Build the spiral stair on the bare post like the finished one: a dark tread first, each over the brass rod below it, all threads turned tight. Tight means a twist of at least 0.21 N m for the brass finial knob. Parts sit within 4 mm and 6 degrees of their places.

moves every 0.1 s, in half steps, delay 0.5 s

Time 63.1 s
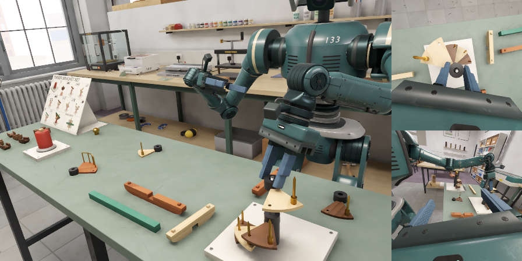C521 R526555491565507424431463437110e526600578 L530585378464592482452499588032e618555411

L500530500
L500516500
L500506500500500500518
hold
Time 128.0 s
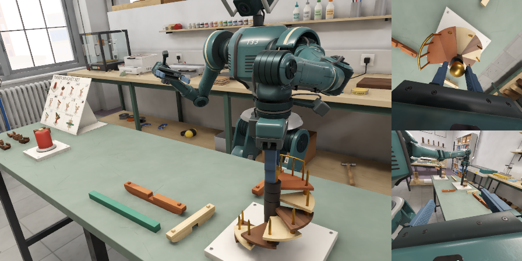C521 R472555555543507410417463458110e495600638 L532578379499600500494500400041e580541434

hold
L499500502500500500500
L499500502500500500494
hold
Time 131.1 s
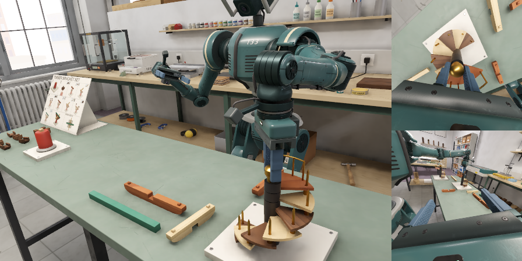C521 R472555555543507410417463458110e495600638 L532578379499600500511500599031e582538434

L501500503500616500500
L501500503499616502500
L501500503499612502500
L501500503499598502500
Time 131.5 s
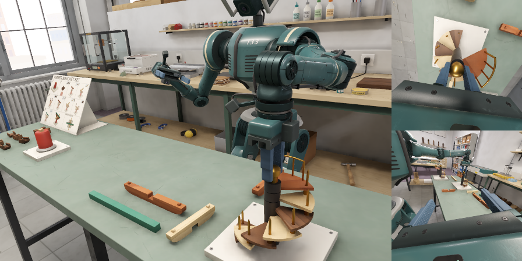C521 R472555555543507410417463458110e495600638 L532578379499600500579501561031e582537434

L499500502500576500510
L499500502500546500500
L499500502500520500500
hold
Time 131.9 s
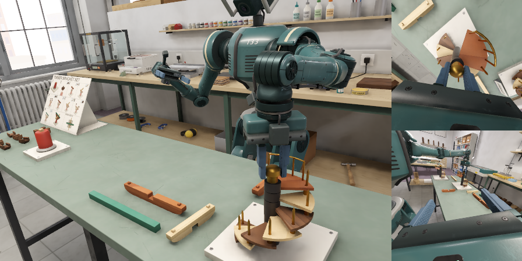C521 R472555555543507410417463458110e495600638 L532578379499600500599501486031e582537434

hold
hold
hold
hold
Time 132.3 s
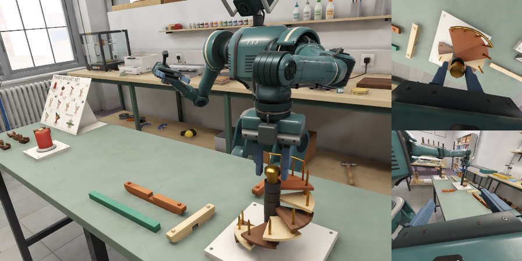C521 R472555555543507410417463458110e495600638 L532578379499600500587501451041e582537434

L501500498500474500500
L501500498500444500500
L500500500500416500500
L500500500500398500500
L502500501503390499500
L502500501503388499500
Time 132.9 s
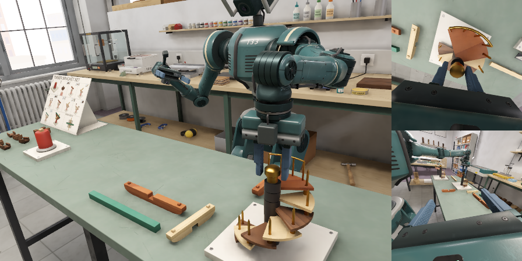C521 R472555555543507410417463458110e495600638 L532579379499600501590501456041e582537434

L500500500501386498500
L498500499500386500500
L500500500500388500500
L500500500500388500500
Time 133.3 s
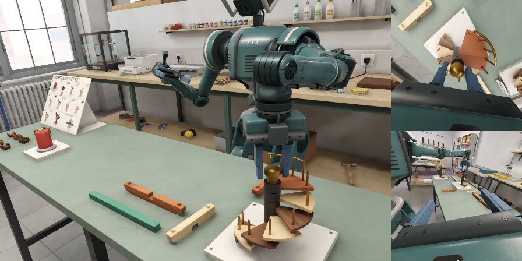C521 R472555555543507410417463458110e495600638 L532578379499600500598501522041e582537434

L500500500501386498500
L500500500501386498500
L500500500501388498500
L500500500500388500500
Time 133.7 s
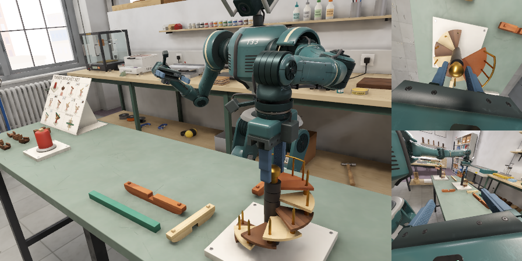C521 R472555555543507410417463458110e495600638 L532579379499600500552500586041e582538434

L500500500500388500500
L500500500500386500500
L499500502503386499500
L499500502503388499500
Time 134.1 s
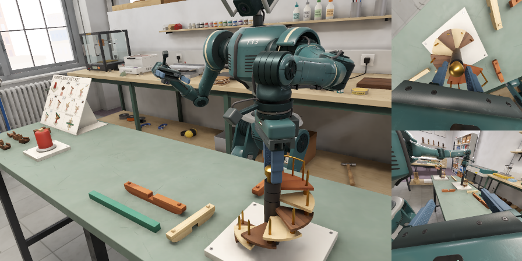C521 R472555555543507410417463458110e495600638 L532578379500600501465499594041e581538434

L500500500501388498500
L501500498500388500500e497514501
L500500500500386500500
L500502500501386498500
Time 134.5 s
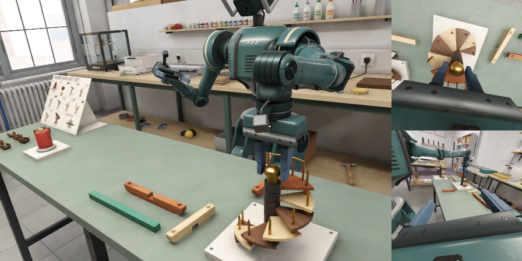C521 R472555555543507410417463458110e495600638 L532578379499600501412499548041e581539434

L500500500501388498500
L500500500501388498500
L500500500500386500500
L500500500502386501500
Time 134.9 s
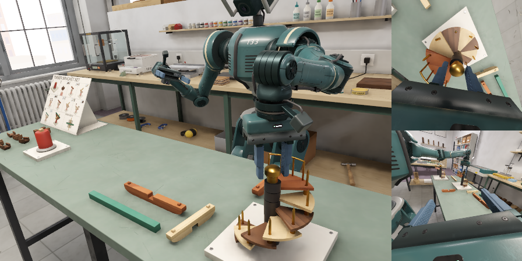C521 R472555555543507410417463458110e495600638 L532579379499600501404499471041e580541434

L500500500502388501500
L500500500501390498500
L500500500501406498500
L500500500501426498486
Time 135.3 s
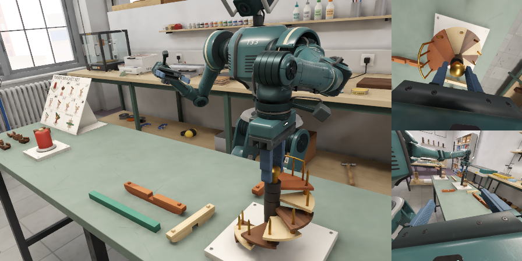C521 R472555555543507410417463458110e495600638 L532579379499600501455500411041e580542434

L500500500502456501500
L500500500500482500500
L499500502500496500500
hold
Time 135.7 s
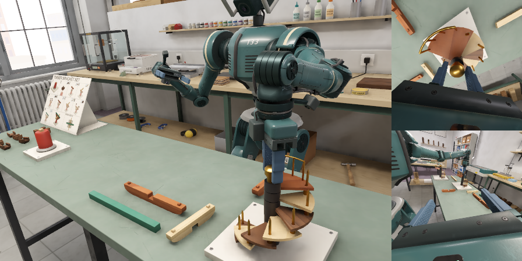C521 R472555555543507410417463458110e495600638 L532578379499600500528501404041e580543434

L499500502500500500494
hold
hold
hold
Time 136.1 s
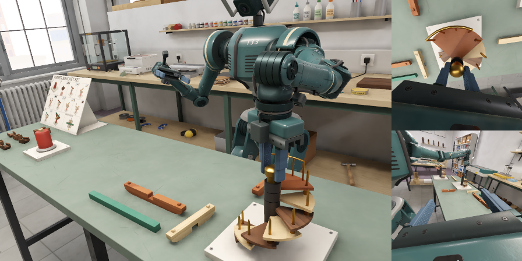C521 R472555555543507410417463458110e495600638 L532579379499600500547501412031e580543434

L499500502500528500500
L499500502500558500500
L499500502500586500500
L499500502500602500500
L499500502499612502500
L499500502499614502500
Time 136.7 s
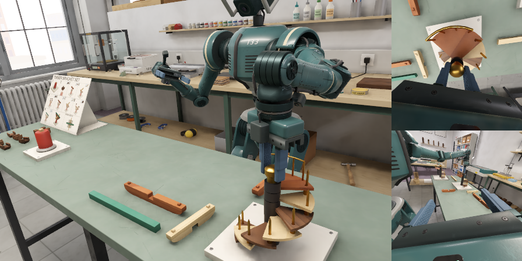C521 R472555555543507410417463458110e495600638 L532579379499600501542501409031e580543434

L499500502497616501500
L499500502497616501500
L499500502499614502500
L499500502499614502500
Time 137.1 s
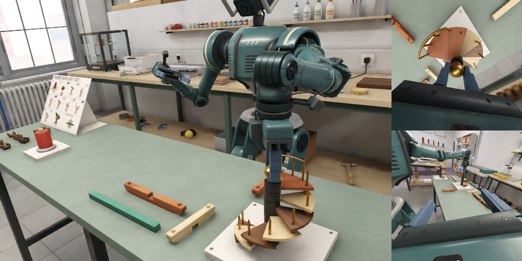C521 R472555555543507410417463458110e495600638 L532579379499600501476501403031e580542434

L501500503499616502500
L501500503499616502500
L501500503499614502500
L501500503499614502500
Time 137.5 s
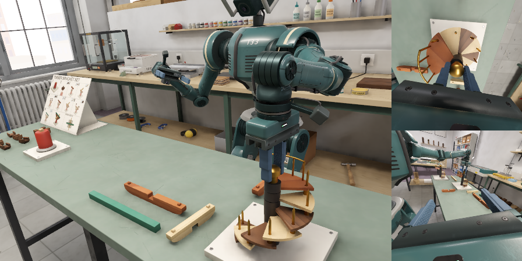C521 R472555555543507410417463458110e495600638 L532579379500600501414500450031e580541434

L501500503499614502500
L501500503499614502500
L501500503500616500500
L501500503500616500500
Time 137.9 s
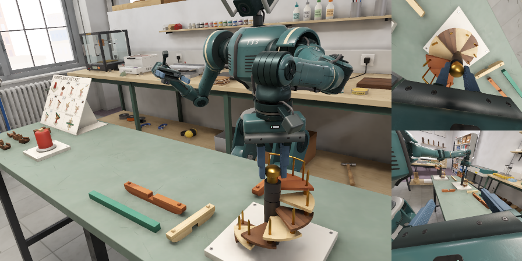C521 R472555555543507410417463458110e495600638 L532579379500600500404500528031e581540434

L501500503500614500500
L501500503500614500500
L501500503500614500500
L501500503499616502500
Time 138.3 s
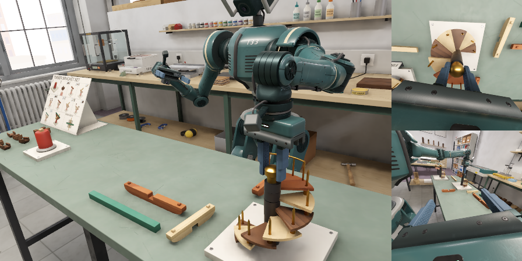C521 R472555555543507410417463458110e495600638 L532579379499600500453500588031e582539434

L501500503499616502500
L501500503497614501500
L501500503497614501500
L501500503499614502500
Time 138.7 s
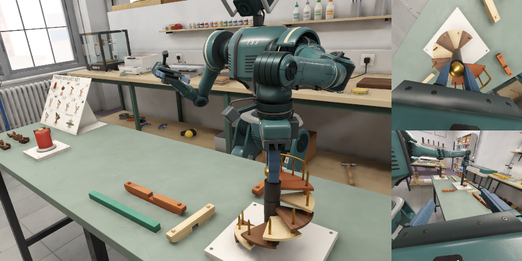C521 R472555555543507410417463458110e495600638 L532579379499600500531500595031e581538434

L501500503499614502500
L499500502499612502500
L499500502499598502500
L499500502501578503510
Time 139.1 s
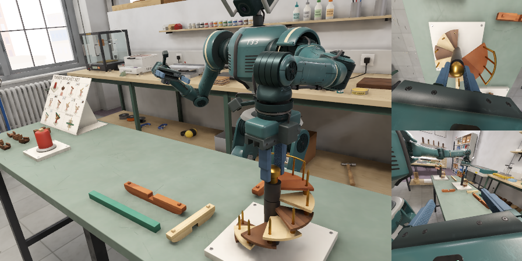C521 R472555555543507410417463458110e495600638 L532579379499600500590501544031e582538434

L501500503502546501500
L502500501500520500500
hold
hold
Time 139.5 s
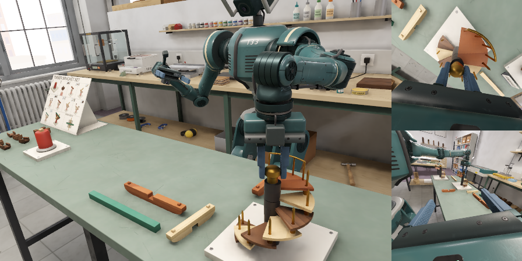C521 R472555555543507410417463458110e495600638 L532579379499600500596501471031e582537434

hold
hold
hold
L500500500500472500500
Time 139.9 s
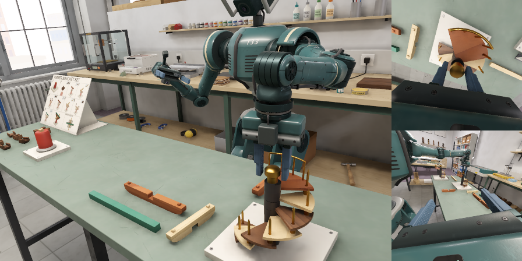C521 R472555555543507410417463458110e495600638 L532579379499600501587501451041e582537434

L500500500500442500500
L500500500502416501500
L500500500502400501500
L500500500501390498500
L500500500501386498500
L498500499500386500500
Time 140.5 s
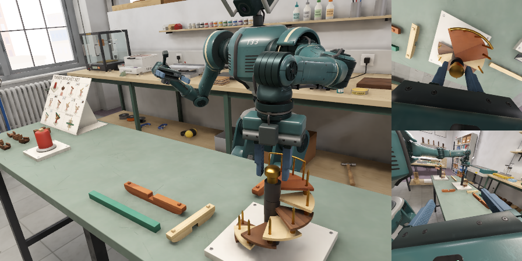C521 R472555555543507410417463458110e495600638 L532579379499600500593501463041e582537434

L500500500500388500500
L500500500502388501500
L500500500503386499500
L500500500501386498500
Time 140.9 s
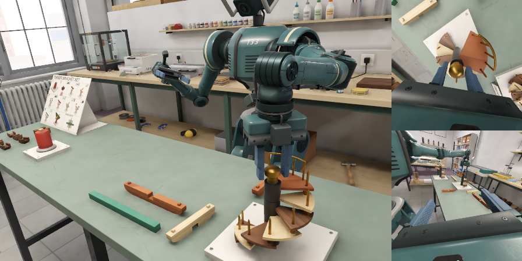C521 R472555555543507410417463458110e495600638 L532579379499600500595501532041e582538434

L500500500501388498500
L500500500500388500500
L500500500500386500500
L500500500500386500500
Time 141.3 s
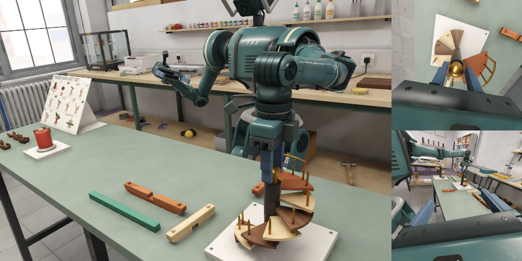C521 R472555555543507410417463458110e495600638 L532579379499600500542501591041e582538434

L500500500503388499500
L500500500503388499500
L499500502501388498500
L500500500500388500500
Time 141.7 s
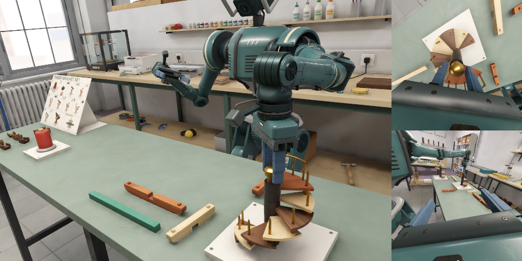C521 R472555555543507410417463458110e495600638 L532579379499600500464500593041e582539434

L500500500500388500500
L501500498501386498500
L500500500501386498500
L499500502502386501500
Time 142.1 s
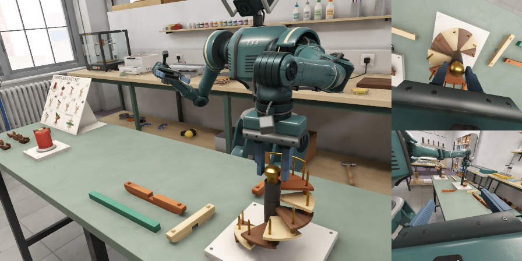C521 R472555555543507410417463458110e495600638 L532579379499600501408499539041e581540434

L500500500502388501500
L500500500501388498500
L500500500501386498500
L500500500501386498500
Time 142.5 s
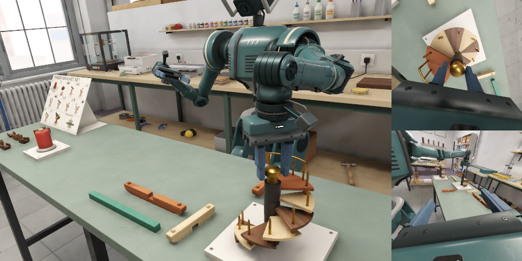C521 R472555555543507410417463458110e495600638 L532579379500600501408500461041e580540434

L500500500502390501500
L500500500502406501500
L500500500500426500486
L500500500501456498500
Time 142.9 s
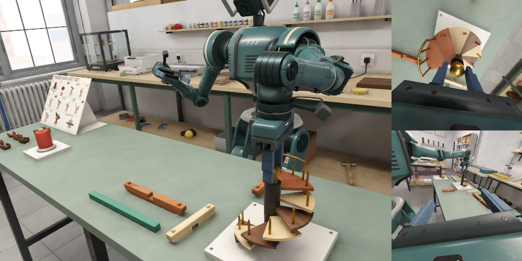C521 R472555555543507410417463458110e495600638 L532579379499600501465500406041e580541434

L500500500500482500500
L499500502
hold
L499500502500500500494
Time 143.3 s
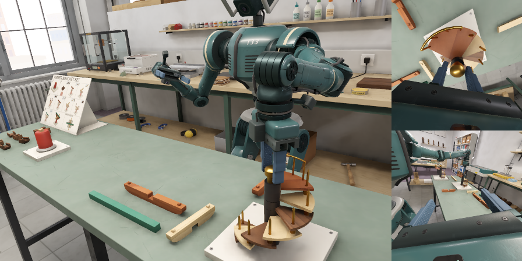C521 R472555555543507410417463458110e495600638 L532579379499600501535501406041e580542434

hold
hold
hold
L499500502500528500500
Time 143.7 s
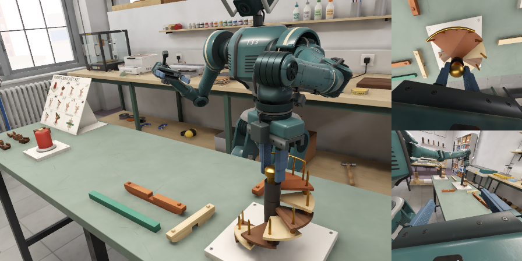C521 R472555555543507410417463458110e495600638 L532579379499600500548501412031e580542434

L499500502500558500500
L499500502500586500500
L499500502500604500500
L499500502497612501500
L499500502497614501500
L499500502497616501500
L499500502497616501500
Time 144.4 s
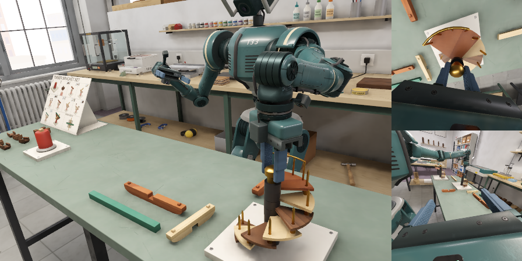C521 R472555555543507410417463458110e495600638 L532579379499600501524501403031e580541434

L499500502497616501500
L499500502499616502500
L501500503499616502500
L501500503499616502500
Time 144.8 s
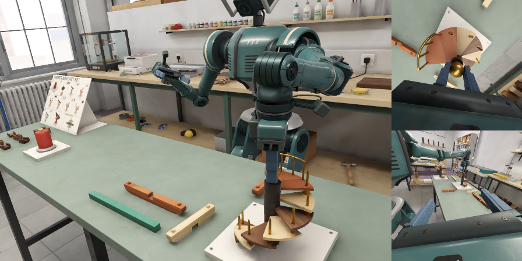C521 R472555555543507410417463458110e495600638 L532579379499600501449500414031e580540434

L501500503499614502500
L501500503499614502500
L501500503499616502500
L501500503499616502500
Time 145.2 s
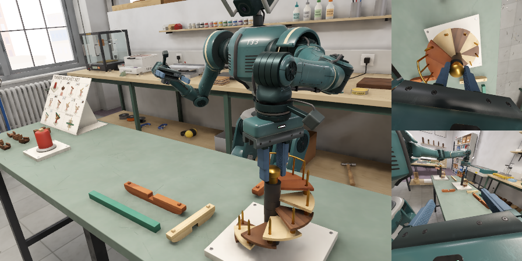C521 R472555555543507410417463458110e495600638 L532579379500600500403500478031e581540434

L501500503499616502500
L501500503498614499500
L501500503498616499500
L501500503498616499500
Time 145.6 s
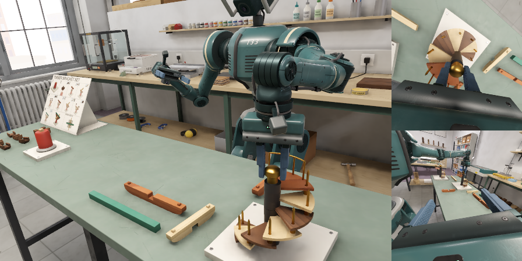C521 R472555555543507410417463458110e495600638 L532579379499600500416499554031e581539434

L501500503497616501500
L502500501497614501500
L502500501497614501500
L502500501497616501500
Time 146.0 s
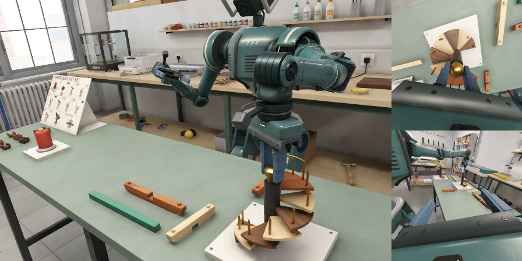C521 R472555555543507410417463458110e495600638 L532579379499600500481500598031e582538434

L502500501499616502500
L502500501499614502500
L499500502499614502500
L499500502499612502500
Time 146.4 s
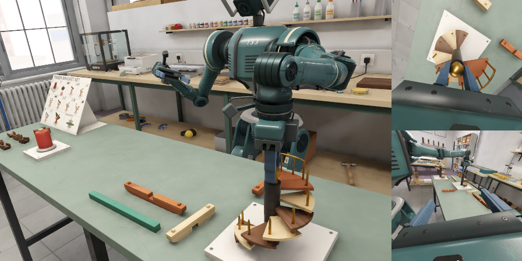C521 R472555555543507410417463458110e495600638 L532579379499600500558501582031e582538434

L499500502499598502500
L499500502499576502510
L499500502499546502500
L501500498499520502500
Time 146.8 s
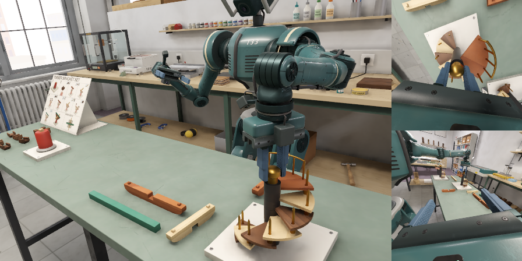C521 R472555555543507410417463458110e495600638 L532579379499600501599501515031e582537434

hold
hold
hold
L500500500500474500500
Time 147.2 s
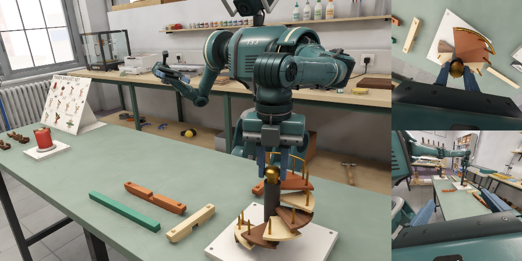C521 R472555555543507410417463458110e495600638 L532579379499600501589501454040e582537434

L500500500501446498500
L500500500501418498500
L499500502501402498500
L502500501503394499500
